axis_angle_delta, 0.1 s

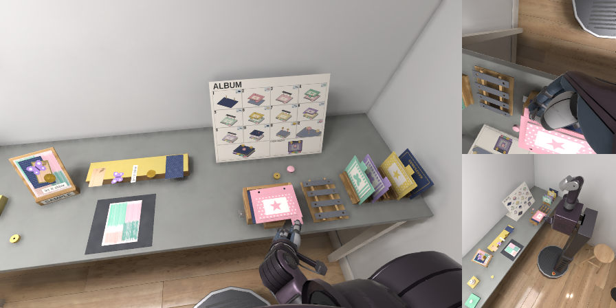R 284 -251 946, 76 -64 -14, -15 4 -99, 0, tips 12 36 103, 19 44 105, 5 44 105, -8 35 47, -18 35 42. Base. Camera 119 -19 1576, 57 -14 -81, -24 -97 0

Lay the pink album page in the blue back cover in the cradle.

position: 1.3 -0.2 -0.2; rotation: 0.91 0.40 -0.08 3.7; thumb: 0.6 3.5 -2.4; index: -0.5 -2.1 -1.2; middle: -0.2 -2.1 -1.4; ring: 0.0 0.0 0.0; little: 0.0 0.0 0.0
base: 0.0 0.0 0.0
